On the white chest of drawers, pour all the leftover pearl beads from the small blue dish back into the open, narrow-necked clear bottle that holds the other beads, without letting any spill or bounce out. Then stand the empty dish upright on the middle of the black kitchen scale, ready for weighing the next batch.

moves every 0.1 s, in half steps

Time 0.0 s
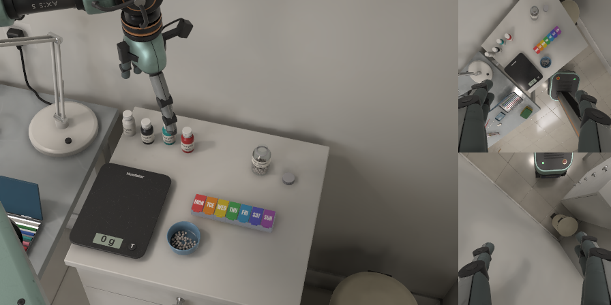C553 R619698304500600500450500586126t500425646i512574647m488574647e553666266 L476692425500600500550500414126t500575645i512426647m488426647e399637405

R498498496 L496498496
R498502496 L496500496
R498510498e502508502 L496510496e500512500
R500522498e502520502 L495522494e498520500
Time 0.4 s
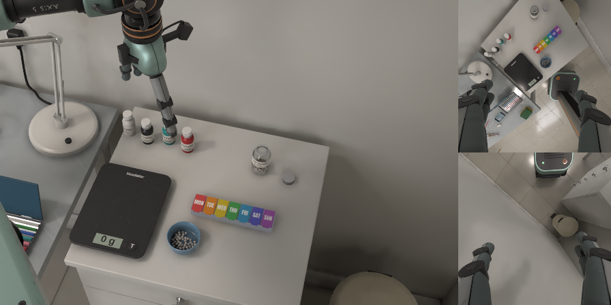C553 R618700304500600500450500586126t500425646i512574647m488574647e553667266 L476694425500600500550500414126t500575645i512426647m488426647e399639405

R500534496e502534502 L495532494e500538500
R500544496e502542500 L496542496e502550500
R498552496e500546500 L496550496e502558498
R498552496e500544500 L496550496e502558498
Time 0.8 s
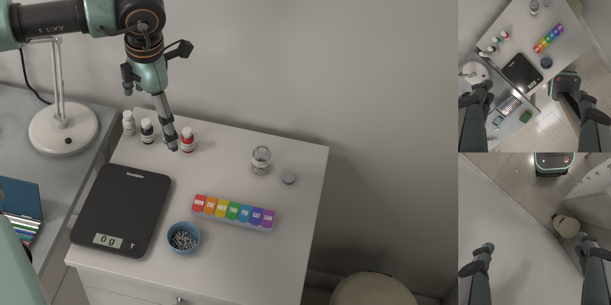C553 R618711304500600500450500586126t500425646i512574647m488574647e553676266 L476704425500600500550500414126t500575645i512426647m488426647e399648405

R500542496e500538500 L496542496e502550500
R498540496e502538502 L496540496e500548500
R498540496e502540502 L495540494e500548500
R498542498e502540502 L496540496e500550500
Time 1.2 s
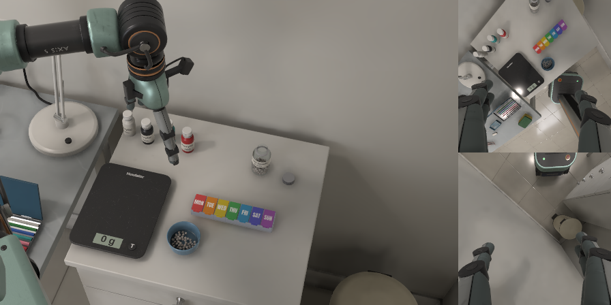C553 R618720304500600500450500586126t500425646i512574647m488574647e553685265 L476714425500600500550500414126t500575645i512426647m488426647e399657405

R500540498e502538502 L496540496e502548500
R500540498e502538502 L496540496e500548500
R500542496e502540500 L496540496e502548500
R498544496e500542500 L496542496e502552500
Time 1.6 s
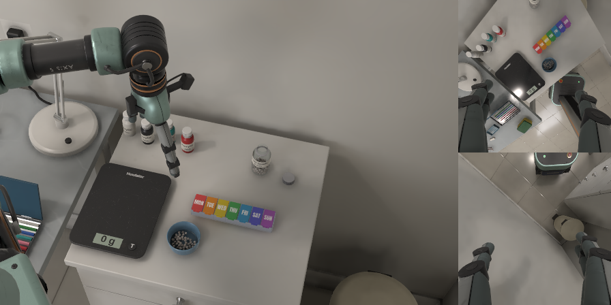C553 R618729304500600500450500586126t500425646i512574647m488574647e553694266 L476723425500600500550500414126t500575645i512426647m488426647e399667405

R498538496e502538500 L496538496e502548500
R498538496e502538502 L496538496e500548500
R500540496e502538500 L496538496e500548500
R500538496e502538502 L496536496e500546500
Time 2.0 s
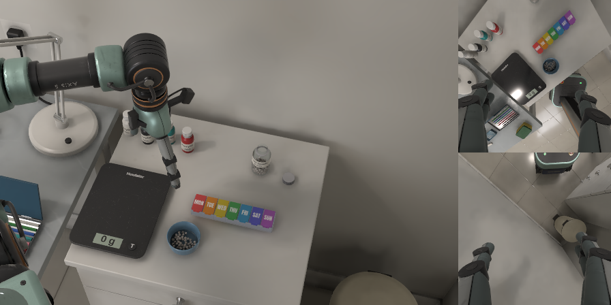C553 R618738304500600500450500586126t500425646i512574647m488574647e553704265 L476732425500600500550500414126t500575645i512426647m488426647e399676405

R500530498e504536502 L498528496e500540500
R498520498e504526502 L495520494e500530500
R498506498 L496506496
hold
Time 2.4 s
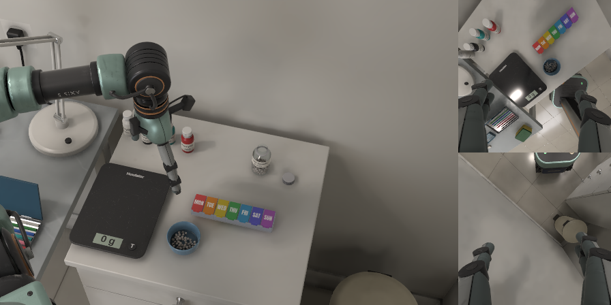C553 R618742304500600500450500586126t500425646i512574647m488574647e554709266 L476736425500600500550500414126t500575645i512426647m488426647e399681405

hold
hold
hold
L498506496496492498500t500496500i500504500m500504500
L500512496492482497500t500488500i500512500m500512500
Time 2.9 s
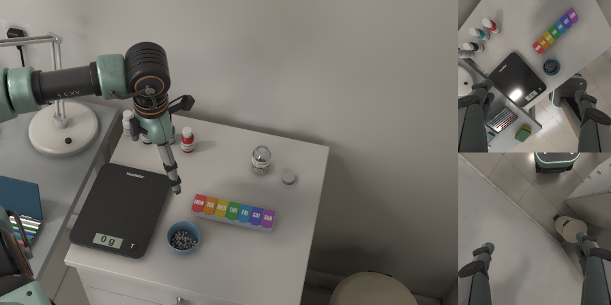C553 R618742304500600500450500586126t500425646i512574647m488574647e553709266 L476736425500600499551500414126t500575645i512426647m488426647e399682405

L502520496487470495500t500488500i500512500m500512500
L503526494483460496500t500490500i500511500m500511500
L507536491478452496500t500493500i500510500m500510500
L509542491474444497500t500495500i500504500m500504500
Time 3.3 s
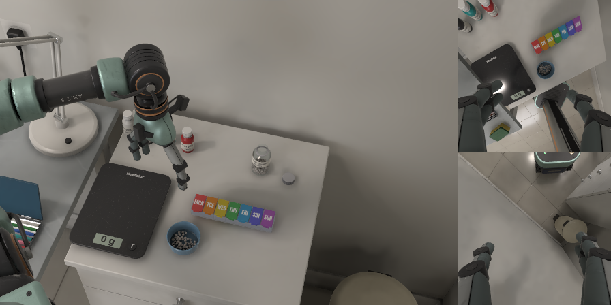C553 R618742304500600500450500586126t500425646i512574647m488574647e553709266 L478742424505599487573487433101t500560646i512442647m488442647e400690404

L509546489470442499500t500495500i500504500m500504500
L509544487470444501500t500503500
L512544485468444503500t500494501i500510500m500510500
L512546483466442505500t500497500i500502500m500502500
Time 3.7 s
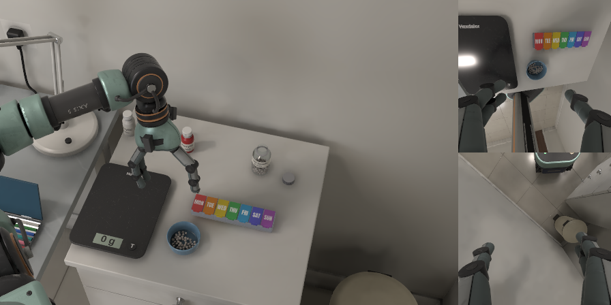C553 R618742304500600500450500586126t500425646i512574647m488574647e553709266 L480752422514594468594477474093t500558646i512448647m488448647e403702401

L512546481466444505500t500494500i500503500m500503500
L512546479467446507500t500500499i500497500m500497500
L514546476465448512500
L513544474463450514500
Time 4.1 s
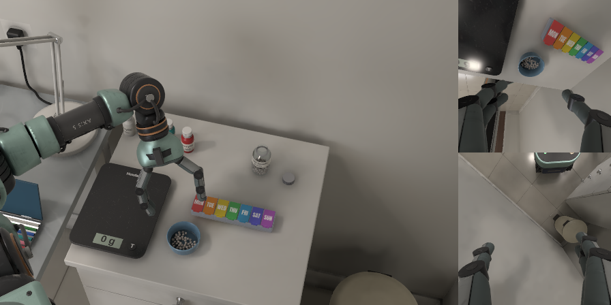C553 R618742304500600500450500586126t500425646i512574647m488574647e553709266 L484763417525584453596482520089t500554646i512448647m488448647e405711397

L512538477467458511500
L508530481473466511500
L507522485481474508500
L503514488488484505500
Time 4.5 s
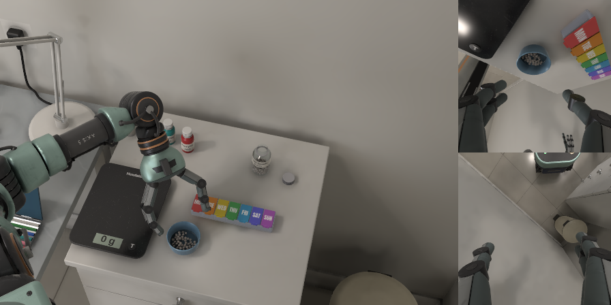C553 R618742304500600500450500586126t500425646i512574647m488574647e553709266 L486769414532576444589496545090t500554646i512447647m488447647e408718394

L501506492494492503500
hold
hold
L498498498500500500500
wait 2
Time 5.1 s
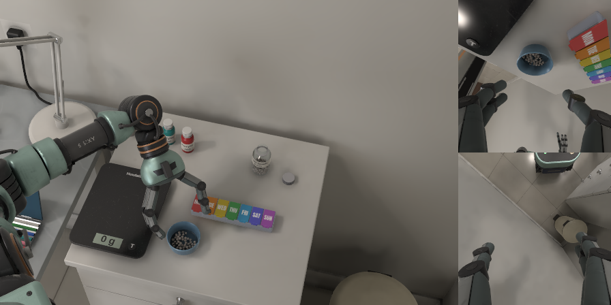C553 R618742304500600500450500586126t500425646i512574647m488574647e553709266 L487771413534574442586500550090t500554646i512447647m488447647e408719393

L500506496
L498518496
L498530496
L498536498
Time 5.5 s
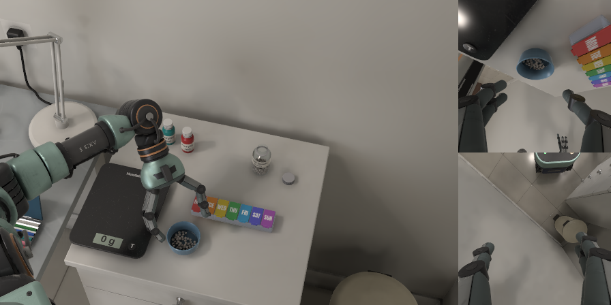C553 R618742304500600500450500586126t500425646i512574647m488574647e553709266 L486775413534574442586500550090t500554646i512447647m488447647e409721392

L498542498500500502500
L498544498
L500538496
L500528496
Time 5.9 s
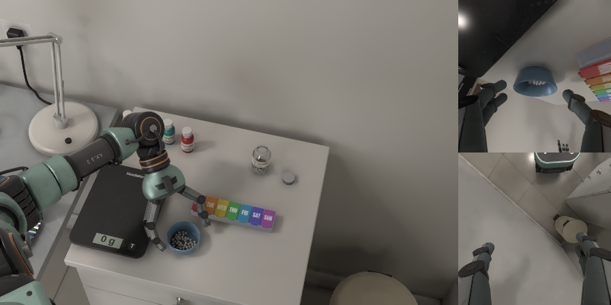C553 R618742304500600500450500586126t500425646i512574647m488574647e553709266 L486784413533574442586501550090t500554646i512447647m488447647e413726389

L500516498
L498510498
hold
hold
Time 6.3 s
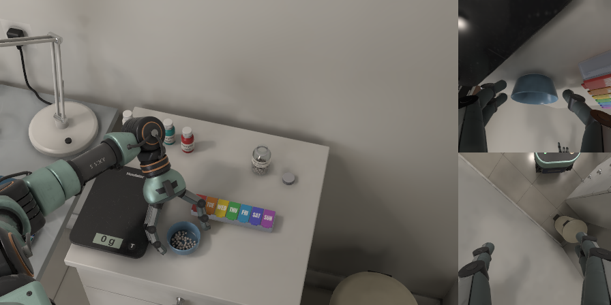C553 R618742304500600500450500586126t500425646i512574647m488574647e553709266 L486787413533574442586500550090t500554646i512447647m488447647e415727388

Lt500494500i500503500m500503500
Lt500487500i500511500m500511500
Lt500488500
Li500511500m500511500
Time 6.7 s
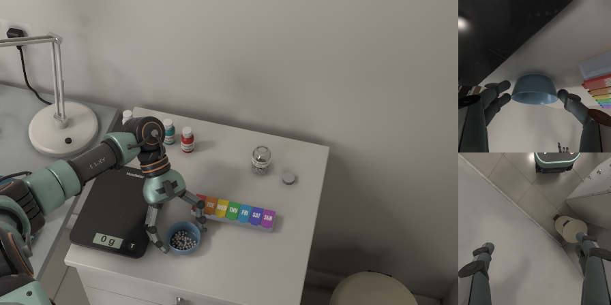C553 R618742304500600500450500586126t500425646i512574647m488574647e553709266 L486787413533574442586500550072t500544646i512455647m488455647e415727388

Lt500496500i500511500m500511500
Lt500497500i500505500m500500499
Lt500508500i500505500
Lt500497499i500502499m500503499
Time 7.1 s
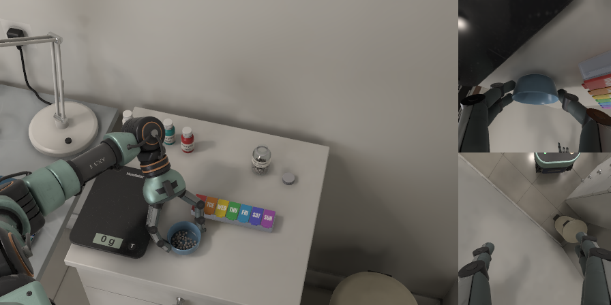C553 R618742304500600500450500586126t500425646i512574647m488574647e553709266 L486787413533574442586500550068t500546646i512463647m488459646e415727388

Lt500490499i500505499m500508500
Lt500484498i500509498m500511499
Li500511498m500511499
L500492496t500486498i500513498m500512499
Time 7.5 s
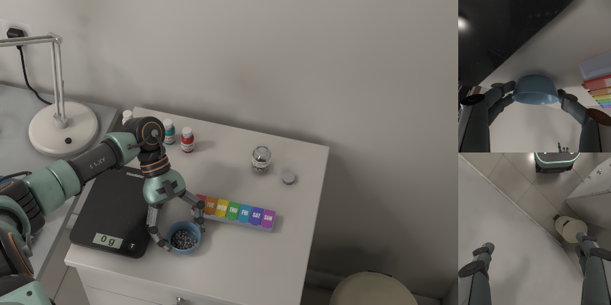C553 R618742304500600500450500586126t500425646i512574647m488574647e553709266 L486787413533574442586501550062t500542645i512464646m488461646e415727388

L500486496
L498478498
L498470498
L500466498
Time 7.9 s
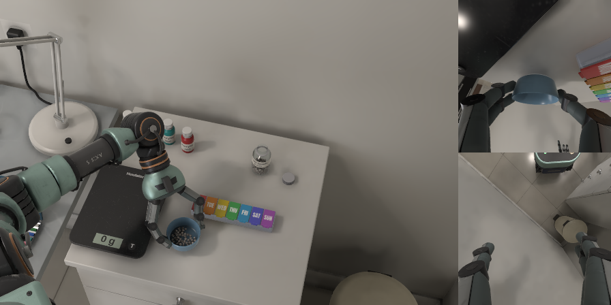C553 R618742304500600500450500586126t500425646i512574647m488574647e553709266 L486783413533575442586500550062t500542645i512464646m488461647e413725389

L500470498
L500480498
hold
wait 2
L498498496
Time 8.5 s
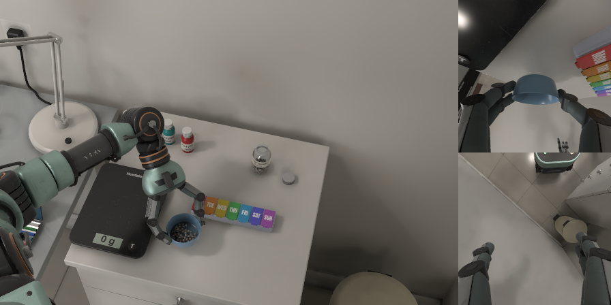C553 R618742304500600500450500586126t500425646i512574647m488574647e553709266 L486780413533575442586500550062t500542645i512464646m488461647e411724390

L500496496
L502486502508504501500
L507472505516508502500
L513460511523514506500
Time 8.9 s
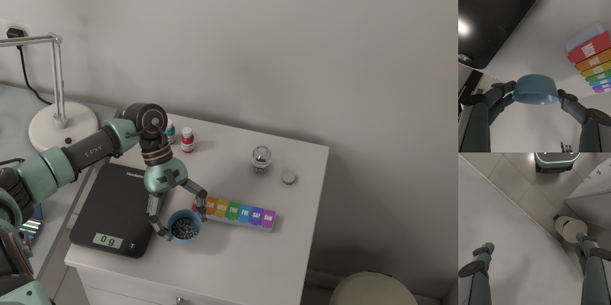C553 R618742304500600500450500586126t500425646i512574647m488574647e553709266 L487777414530579447588498547062t500542645i512464646m488461647e411722391

L518454514529518505500
L528446521537522504500
L535440529543526504500
L544440536545528503500
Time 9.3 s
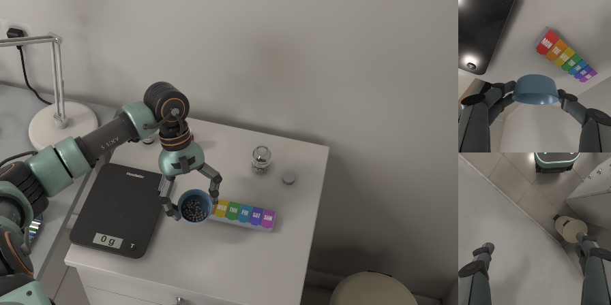C553 R618742304500600500450500586126t500425646i512574647m488574647e553709266 L494766420519592466595491529062t500542645i512464646m488461647e416722394

L547446541544528501500
L553450549544530497500
L554458553542530496500
L558464558541532492500
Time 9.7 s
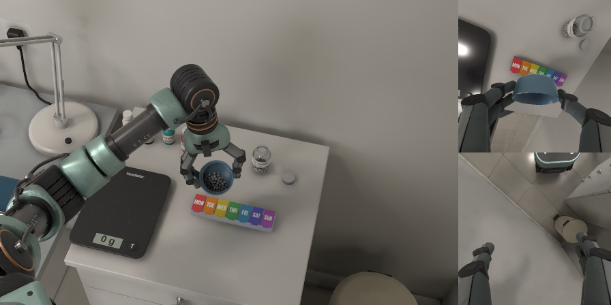C553 R619742304500600500450500586126t500425646i512574647m488574647e553709266 L505756432517598493599484503062t500542645i512464646m488461647e431724393

L563472562541534490500
L567478569539536488500
L570486573537538486500
L568496575535538484500
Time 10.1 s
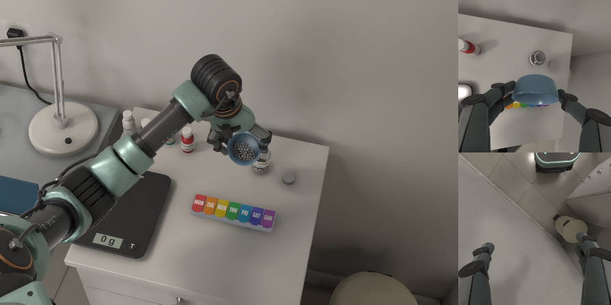C553 R619742304500600500450500586126t500425646i512574647m488574647e553709266 L520753448526595513593478471062t500542645i512464646m488461647e445724393

L568506577530540483500
L562516572526538483500
L555522565520536484500
L541524550517532486500
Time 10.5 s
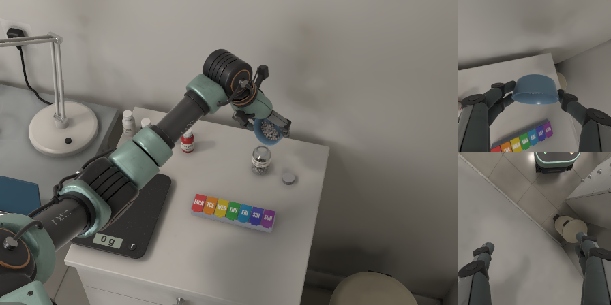C553 R618742304500600500450500586126t500425646i512574647m488574647e553710266 L533756463541589519579476443062t500542645i512464646m488461647e455719394

L530522537511528489500
L518518522507520493500
L511512513506512495500
hold
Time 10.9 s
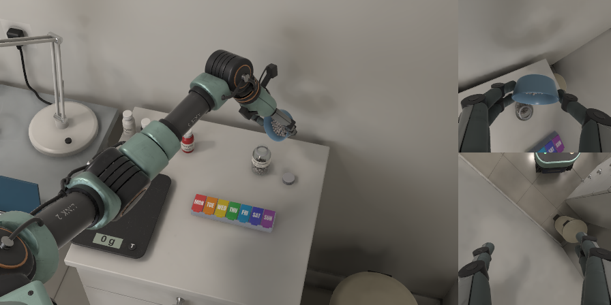C553 R618742304500600500450500586126t500425646i512574647m488574647e553710266 L538760468548586518569476432062t500542645i512464646m488461647e460714395

hold
hold
hold
hold
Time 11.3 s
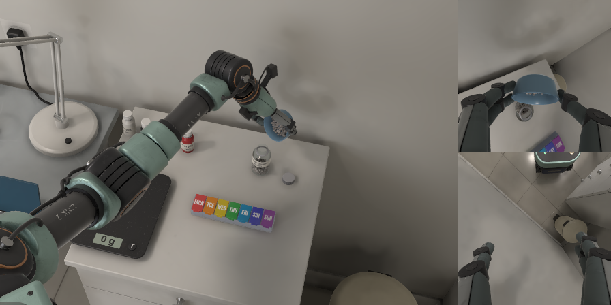C553 R618742304500600500450500586126t500425646i512574647m488574647e553710266 L538760468548586518569476432062t500542645i512464646m488461647e460714395

hold
L498494496
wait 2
L498496496
hold
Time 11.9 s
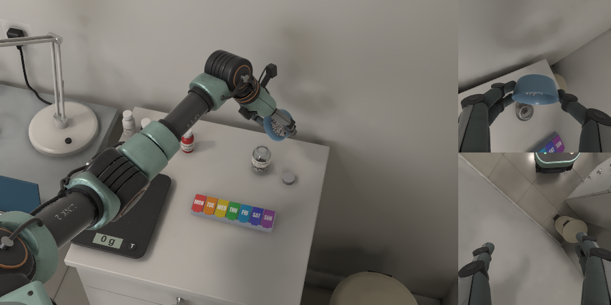C553 R618742304500600500450500586126t500425646i512574647m488574647e553710266 L537760468548586518570476432062t500542645i512464646m488461647e460714395

L495498494502500498500
L493500491505500493500
L489502487509500489500
L486502485511500487500
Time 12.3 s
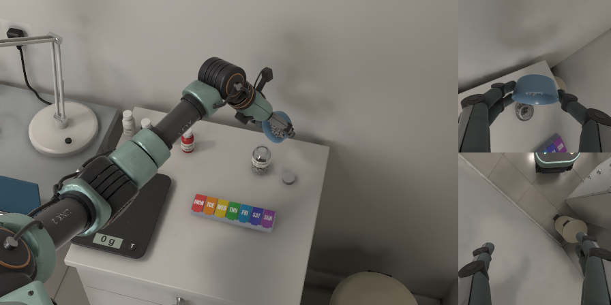C553 R619742304500600500450500586126t500425646i512574647m488574647e553710266 L536761467552583522568475431062t500542645i512464646m488461647e455719394

L484502486510502485500
L487502487511502487500
L489500493505488485500
L486500501492464477500
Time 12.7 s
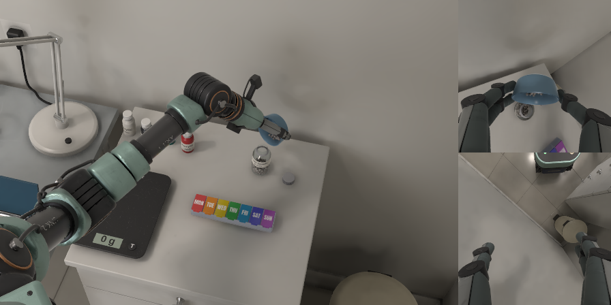C553 R618742304500600500450500586126t500425646i512574647m488574647e553709266 L534761466559575529570470435062t500542645i512464646m488461647e444725392

L482498504483452472500
L484498502487460475500i500511499m500512498
L490498499496480484500
L497498494506504497500
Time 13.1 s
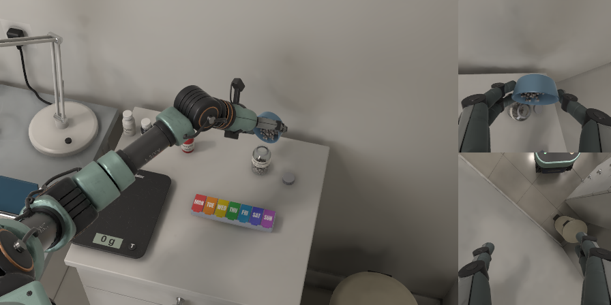C553 R618742304500600500450500586126t500425646i512574647m488574647e553709266 L531762467563568538577455454062t500542645i512464647m488462646e437728390

L505496491515526510500
L513494489524544520500
L516494484531556525500
L514494480535560525500
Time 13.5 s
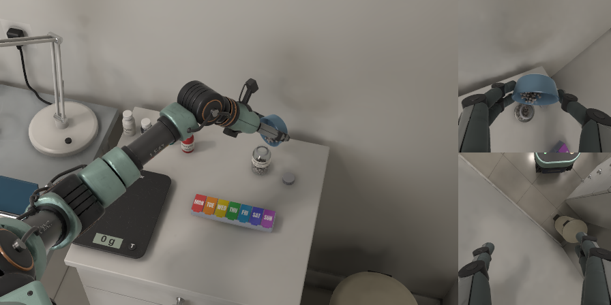C553 R619742304500600500450500586126t500425646i512574647m488574647e553709266 L534761464564571530561477424062t500542645i512464647m488462646e440727391

L508496481532554521500
L502496484526540513500
L501496490513520505500
L498496498500496496500
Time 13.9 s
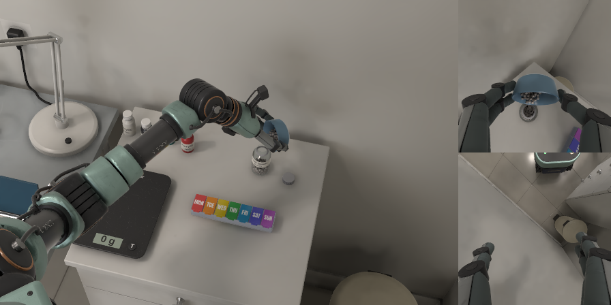C553 R618742304500600500450500586126t500425646i512574647m488574647e553709266 L535761462565572525542493410062t500542645i512464647m488462646e441726391

L493496507485474490500
L489498511474456483500
L485496514469446475500
L483498510469442469500
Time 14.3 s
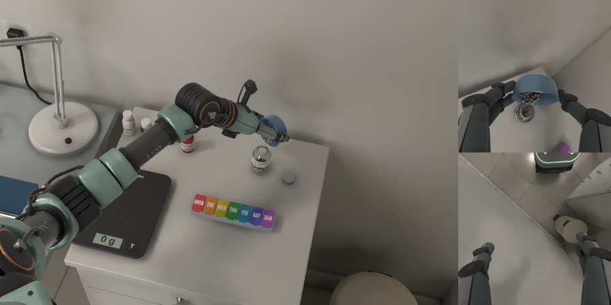C553 R619742304500600500450500586126t500425646i512574647m488574647e553709266 L533761465565568533566470431062t500542645i512464647m488462646e438727390

L483498508473448471500
L486498503482460478500
L492498501491480489500
L502496496502504502500
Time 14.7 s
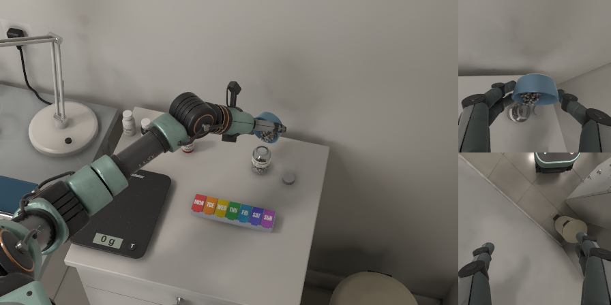C553 R618742304500600500450500586126t500425646i512574647m488574647e553709266 L531762466565564540575454452062t500542645i512464647m488462646e433729389

L507496493513524513500
L513494489525542524500
L514494484531554527500
L512494481535558527500
